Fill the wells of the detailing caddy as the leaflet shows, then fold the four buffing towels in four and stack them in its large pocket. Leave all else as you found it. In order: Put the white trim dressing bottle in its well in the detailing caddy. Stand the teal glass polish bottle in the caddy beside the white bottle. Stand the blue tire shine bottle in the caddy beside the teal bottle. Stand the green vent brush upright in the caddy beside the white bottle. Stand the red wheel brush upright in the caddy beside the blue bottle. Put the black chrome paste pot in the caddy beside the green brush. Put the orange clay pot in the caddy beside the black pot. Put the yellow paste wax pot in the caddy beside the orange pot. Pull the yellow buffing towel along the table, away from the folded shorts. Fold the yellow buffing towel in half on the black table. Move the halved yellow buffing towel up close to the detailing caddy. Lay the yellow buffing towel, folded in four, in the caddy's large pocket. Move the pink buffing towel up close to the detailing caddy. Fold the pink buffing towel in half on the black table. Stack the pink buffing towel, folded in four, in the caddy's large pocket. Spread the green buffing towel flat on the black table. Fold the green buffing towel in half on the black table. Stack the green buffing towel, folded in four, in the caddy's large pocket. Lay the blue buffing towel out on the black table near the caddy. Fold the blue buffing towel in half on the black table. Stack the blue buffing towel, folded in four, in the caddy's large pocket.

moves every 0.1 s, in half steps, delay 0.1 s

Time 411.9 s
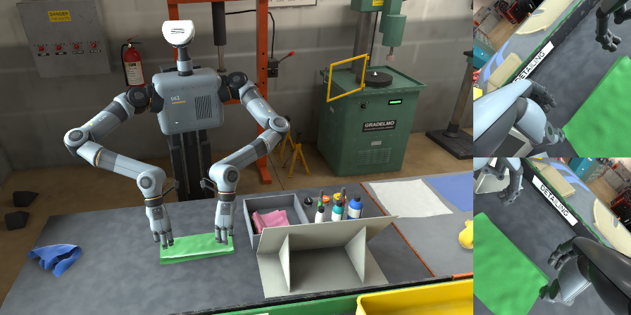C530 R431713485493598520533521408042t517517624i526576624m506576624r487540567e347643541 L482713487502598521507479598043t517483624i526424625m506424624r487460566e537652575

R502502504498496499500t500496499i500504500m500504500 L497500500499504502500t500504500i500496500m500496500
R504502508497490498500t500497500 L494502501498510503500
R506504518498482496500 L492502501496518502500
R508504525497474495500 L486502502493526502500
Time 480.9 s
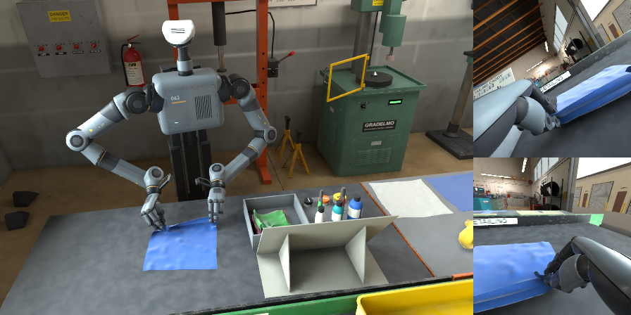C530 R417729520544580459451483414000t517538624i524552625m506550624r486542557e330656573 L468729527493583445489554583000t517462624i524449625m506452623r487458557e529687637

R493498509t499476499i502525499m500526500r500498507 L502496507t500524499i503472499m500475501r500500507
R495498509m500517500r500500506 L498496509i502480497m500481500r500501505
R497496510499498502500t500491500i501508499m500506500r500499504 L498496509t500509500i501491498m500492500r500502504
R496492512499498504500i500502500 L498496509
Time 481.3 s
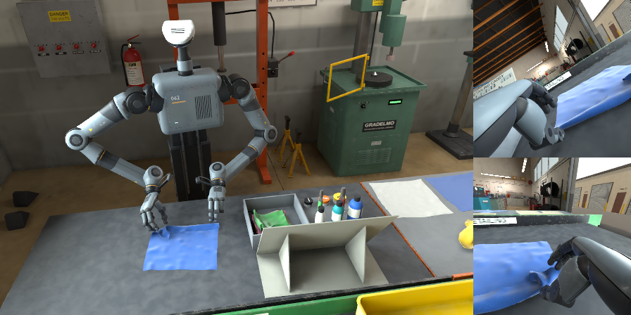C530 R415729522544580459451483414045t517516623i526577624m506578624r487540566e329655574 L468729528494583445489554583045t517484623i526422625m506424624r487459565e530687639

R494486511498498506500e495488496 L498494509
R493480509497496507500t500501500e494484495 L500490510t500499500
R492474507495496509500e493482497 L500484510500498497500
R493472505496494512500 L501480508
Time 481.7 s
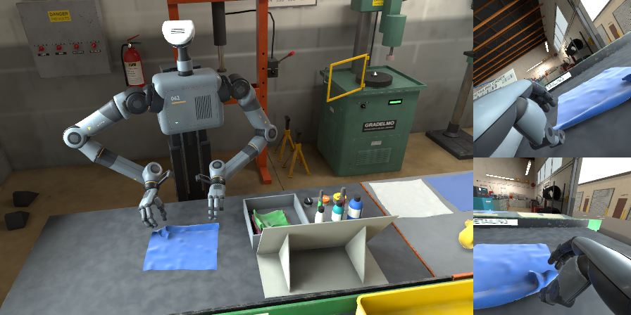C530 R414725524541581458455479414046t517515623i526578625m506579625r487540567e328652574 L468727530494583445489554583047t517485623i526422624m506422625r487460567e530686640

R495470496496490517500 L499476507501498498500e504496501
R497472488500486523500 L500476503502498497500
R499476479503484522500 L502474488508498496500
R503480474504484524500 L503474474514500496500
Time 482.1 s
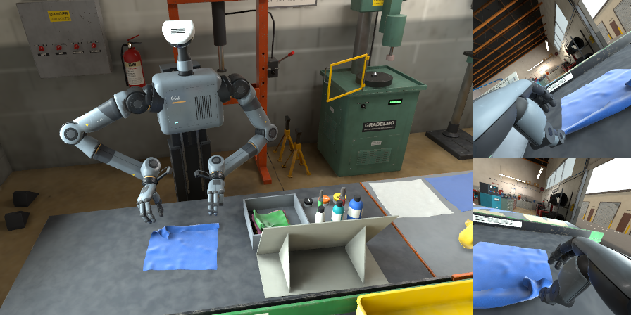C530 R412719523532586461466472410046t517515623i526578625m506579625r487540567e327647572 L468722531497584446489553584046t517484623i526422624m506422625r487460567e531686641

R501482473506484525500 L502476466517502495500
R501480473506482525500 L502478463518502497500
R503480474506482525500 L502476463518500497500
R503482474504482527500 L502476463518500497500
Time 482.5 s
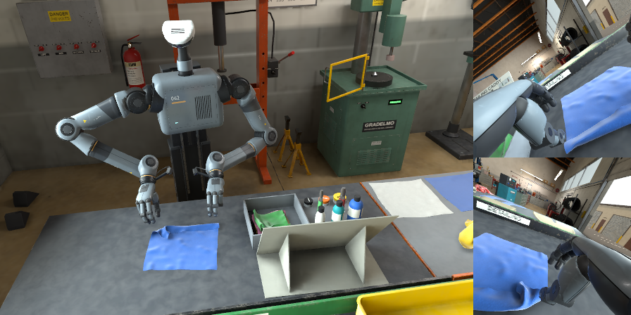C530 R412715517520592468483471406046t517516623i526578625m506579625r487540567e326641567 L469717524499590457491543590046t517484623i526422624m506422625r487460567e529687634

R503482474504482527500 L500478462518502497500
R502482476504484524500 L500478462518502497500e497496436
R502484478504486521500 L502480466515502497500
R502488484503490515500 L502486476512502497500
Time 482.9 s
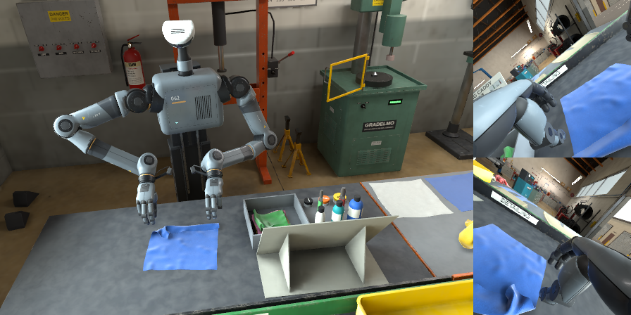C530 R412712512506596473501473404046t517516623i526578625m506579625r487540567e327637563 L469712516501595469493531595046t517484623i526422624m506422625r487460567e528688621

R502492491501494508500 L500492487507500498500
R500496497500498503500
hold
hold
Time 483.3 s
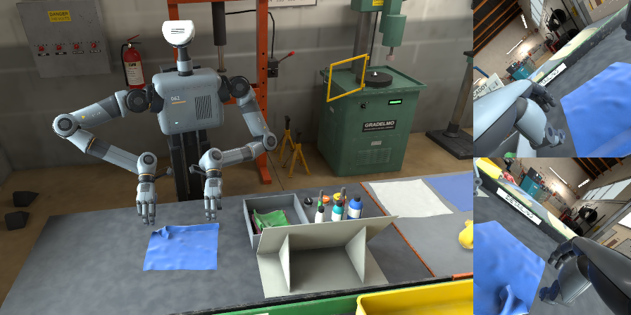C530 R412711510502597474507474404046t517516623i526578625m506579625r487540567e328635562 L469711514502596474494526596046t517484623i526422624m506422625r487460567e527687615

R501506498503500500500t500503500i500497500m500497500 L501504496503500500500
R501512493506500499500i500498500m500498500 L500510490507500501500
R500520484510502500500t501512499i500494500m500494499r500500498 L499520482510502500500
R499528479514502501500t500501500i500499500m500499500r500500501e511504483 L497528475512502502500
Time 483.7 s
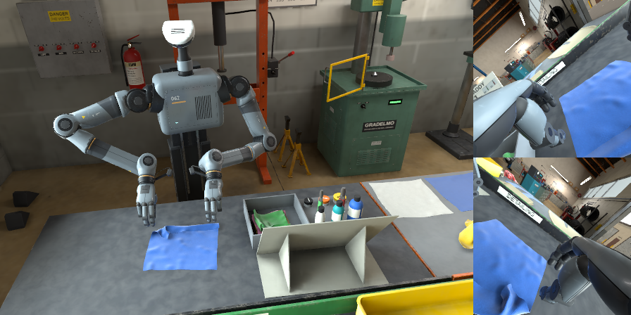C530 R412713509502597477506477403042t517518623i526576625m506577625r487540567e328636561 L469713512502597477494523597046t517484623i526422624m506422625r487460567e527687614

R500534477516500502500t501509499i500495499m500494499r500500499 L497534472514502501500
R500536477517502501500t500496500i500501500m500501500r500500501 L498536470517502501500
R499536482516502500500 L500534472516502502500
R498532483514500501500t499495501m500502501 L497532475514502501500
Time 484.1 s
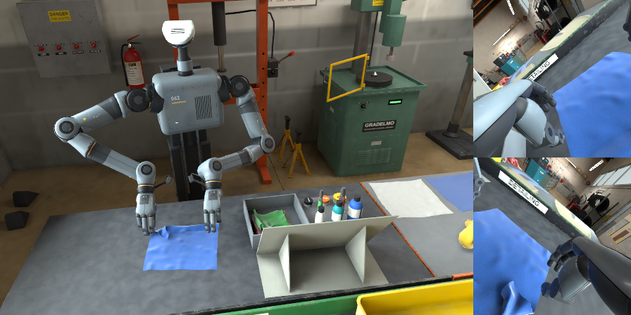C530 R412720505501599489505489401033t517523623i526573624m506573624r487540566e330638558 L468720506501599489495511599046t517484623i526422624m506422625r487460567e524686607

R499530489512500502500 L498530480513502500500
R499528494507500501500 L498528486509502502500
R498526499506500499500 L499528492504502501500
R499522502504500501500 L498524496503500500500
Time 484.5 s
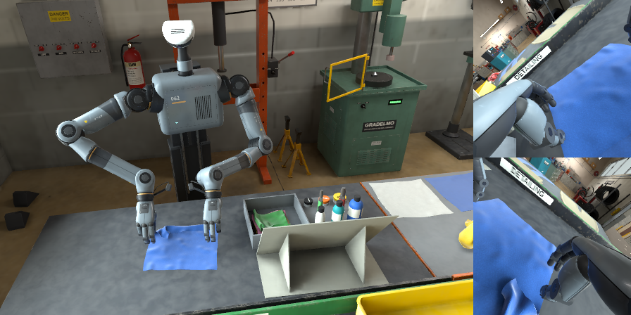C530 R412727503500600497505497400039t516519624i526574625m506575625r487540567e332641556 L468727503500600497496503600046t517484623i526422624m506422625r487460567e521685602

R499520504 L498522499503500500500
R499518504503500500500 L498520499503500500500
R500514503 L500514500503500500500
R502508501 L500508500
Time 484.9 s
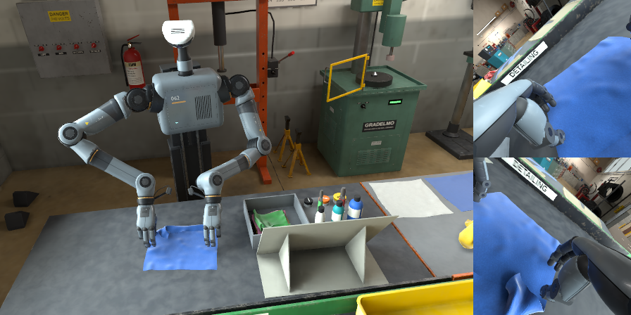C530 R411731504500600500505500400039t516519624i526574625m506574625r487540567e333643556 L467732502500600500497501600046t517484623i526422624m506422625r487460567e520685601

L500504500
R499500502
hold
hold
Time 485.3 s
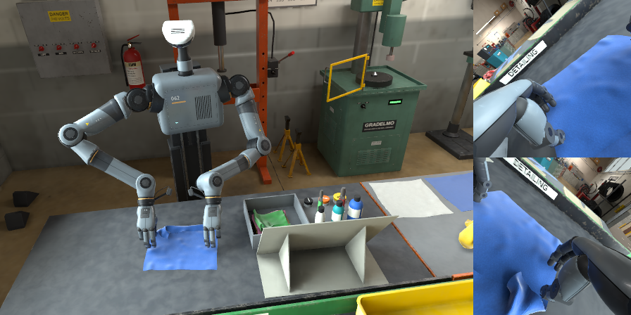C530 R411732504500600500505500400039t516519624i526574625m506574625r487540567e334644556 L467733502500600500497500600046t517484623i526422624m506422625r487460567e519685601

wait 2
L500502500
R500502500 L500504500
R501506498 L500506500e505496497
R503510500 L500508500
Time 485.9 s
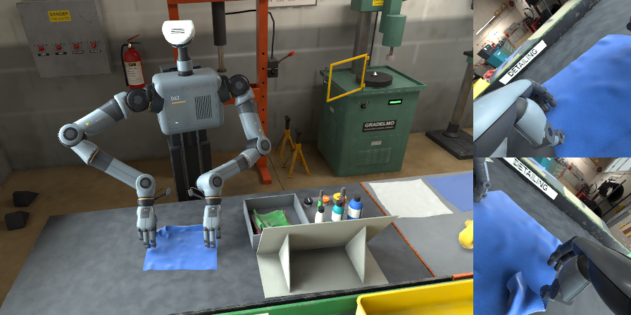C530 R411733504500600500505500400039t516519624i526574625m506574625r487540567e333644556 L467733502500600500497500600046t517484623i526422624m506422625r487460567e519685601

R502510501 L502508501
R500508500 L499508502
R500506500 L500506500
L500506500
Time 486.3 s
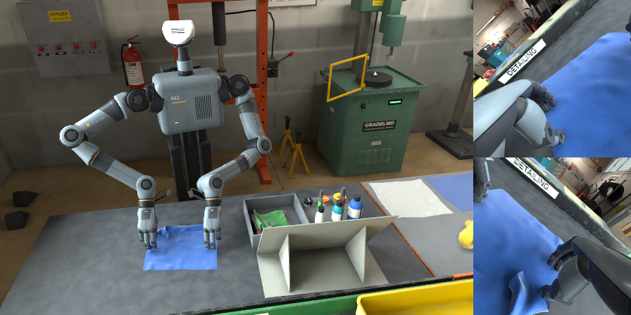C530 R412734504500600500505500400039t516519624i526574625m506574625r487540567e334645556 L467734502500600500497500600046t517484623i526422624m506422624r487460567e520685601

Rt501500500
hold
Rm500500499
hold
R500506500t501503500i500497500m500497500 Lt500498500i500502500m500502500
Rt500505500i500495500m500496500 Lt500495500i500504500m500505500
Li500504500
Rt500505500i500495500m500495500 Li500504500m500505500
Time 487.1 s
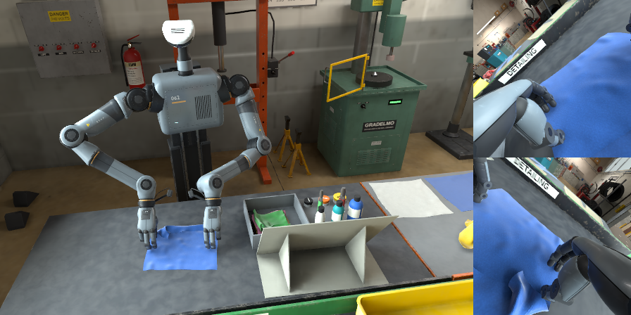C530 R412734504500600500505500400035t516520624i526572625m506572624r487540567e334645556 L467735502500600499497501600044t517483623i526423624m506424624r487460567e520685601

Rt500504500i500495500m500496500 Lt500496500i500504500m500505500
Rt501504500i500495500m500496500 Li500504500
Rt501505500i500495500m500495500 Lt500496500i500504500m500504500
Ri500495500 Lt500496500i500504500m500504500
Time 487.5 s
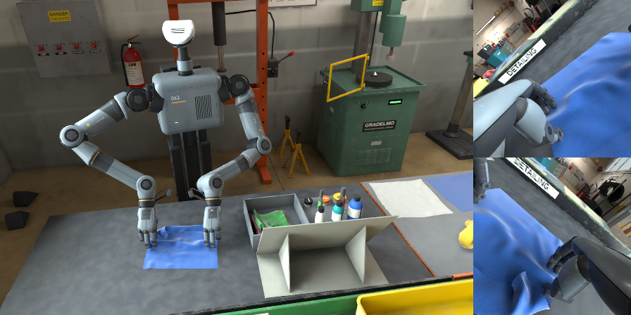C530 R412734504500600500505500400026t516524624i525566625m506567624r487540567e334645556 L467735502500600500497500600034t516480623i526428624m506430624r487460567e520685601

Rt500505500i500495500m500496500 Li500504500m500504500
Rt500505500i500495500m500495500 Lt501496500i500504500m500504500
Rt500505500i499495500 Lt501496500i500504500m500504500
Rt500505500i499495500m500495500 Lt501496500i500504500m500504500
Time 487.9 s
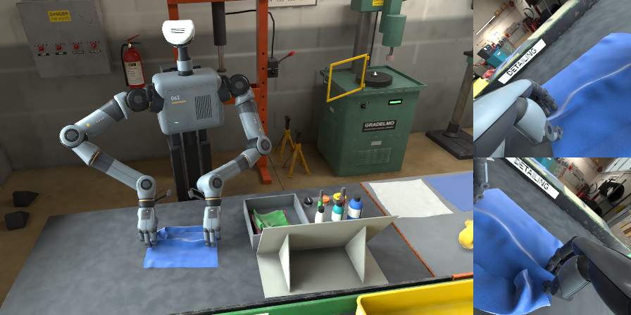C530 R412734504500600500505500400016t516529624i525561625m506562624r487540567e334645556 L467735502500600500497500600027t516477623i525433624m506435624r487460567e520685601

Rt500505500i499494500m500495500 Lt500496500i500504500m500504500
Rt501505500i499494500m500495500 Lt500496500i500504500m500504500
Rt501505500i499494500m500495500 Lt500496500i500504500m500504500
Rt501505500i499494499m500495500 Lt500495500i500504500m500504500
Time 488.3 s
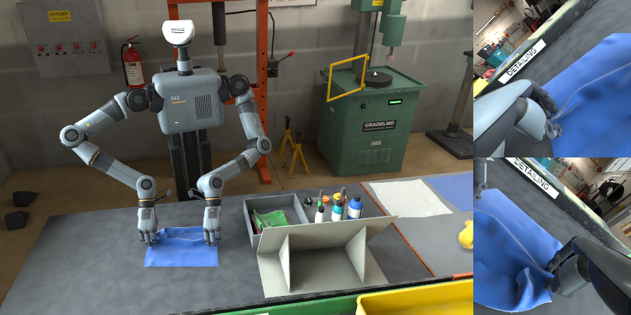C530 R412734504500600500505500400005t516534624i524554625m506556625r487540567e334645556 L467734502500600500497500600018t517473623i525437624m506440624r487460567e520685601

Rt500506500i500494499m500495500 Lt500495500i500504500m500504500
Rt500503500m500495500 Lt500495500i500504500m500504500
Rt500504499i500497499m500498499 Lt500495500i500504500m500504500
Rt502515495i499492497m500493496r500500499 Lt500495500i500504500m500504500
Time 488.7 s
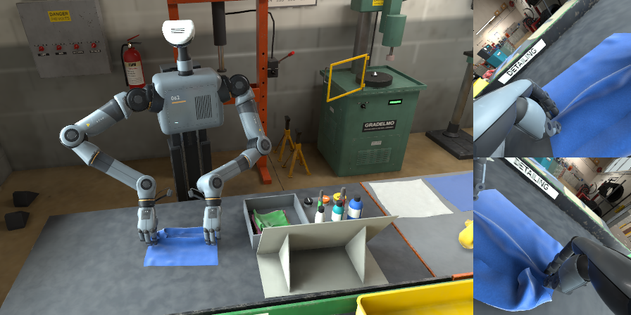C530 R412734504500600499505499400000t516535625i524551625m506552626r487540567e334645556 L467734502500600500497500600009t516469624i524442624m506444624r487460567e520685601

Rt503525491i499488495m500489494r500500497 Lt501495500i500505500m500504500
Rt504532487i499484493m500486493 Lt501494500i500505500m500505500
Rt504531487m500487493r500500497 Lt501494500i500505500m500505500
Rr500500497 Lt500493499i500505499
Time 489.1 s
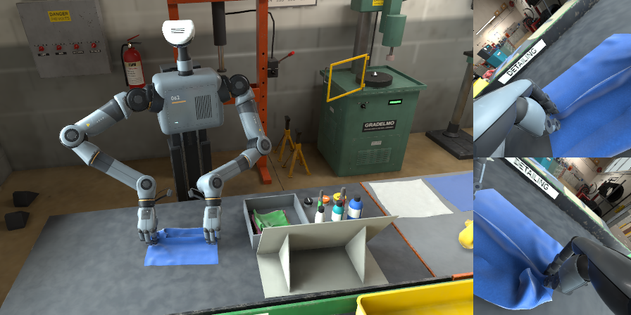C530 R412734504500600499505499400000t516535624i524549625m506550624r487540564e334645556 L467734502500600500497500600001t516465624i524447625m506448625r487460567e520685601

Rr500500497 Lt501492498m500503499
Rr500500497 Lt502481493i499510496m500508495r500499498
Rr500500497 Lt504472489i499514495m500513493r500500497
Lt504470487i499515494m500514492
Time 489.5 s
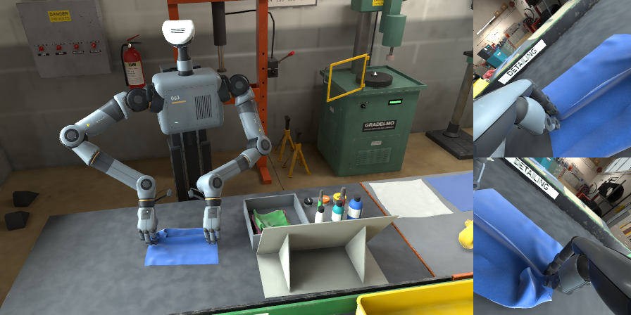C530 R412734504500600499505499400000t516536624i524550625m506550624r487540561e334645556 L467734502500600499497501600000t516464624i524448625m506450625r487460566e520685600

Rr500501498 Lr500500497
Rr500501498 Lr500500497
Lr500500497
Rr500501499 Lr500500497
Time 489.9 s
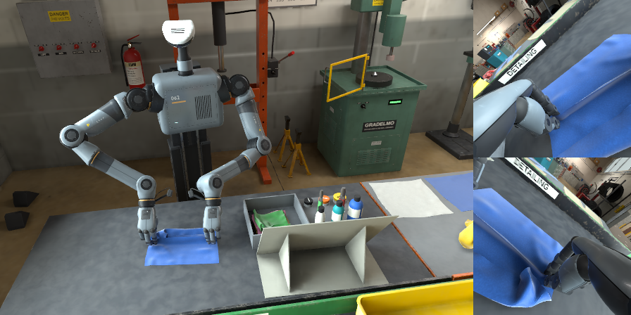C530 R412734504500600499505499400000t516536624i524550625m506550624r487541558e334645556 L467734502500600499497501600000t516463624i524449625m506450625r487460562e520685600

Lr500500497
Rr500502499
Lr500499498
Lr500499498
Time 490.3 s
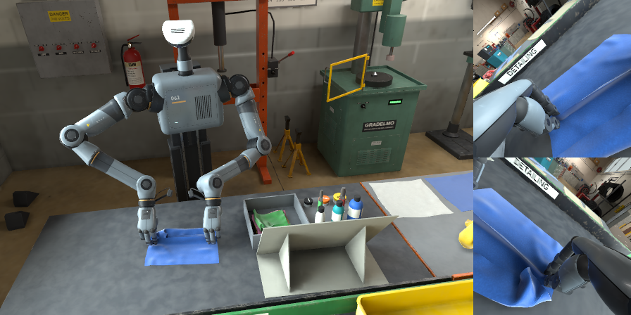C530 R412734504500600499505499400000t516536624i524550625m506550624r486543556e334645556 L467734502500600499497501600000t516463624i524449625m506450625r487460559e520685600

R499504502 L502504501
R499498502 L502498501r500499499
R500490500 L502490501
R500480500 L502480501r500498499
R501472498e497480495 L503472502
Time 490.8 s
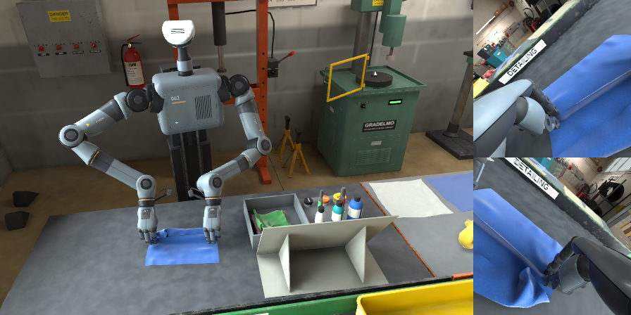C530 R412733504500600500505500400000t516536624i524550625m506550624r486543556e334645556 L467733502500600500497500600000t516463624i524449625m506451625r487458557e520685601

R501470498e498478493 L503470502
R504468498e497478495 L504466501
R504464498 L506464502500498500500
R507460498 L509460505
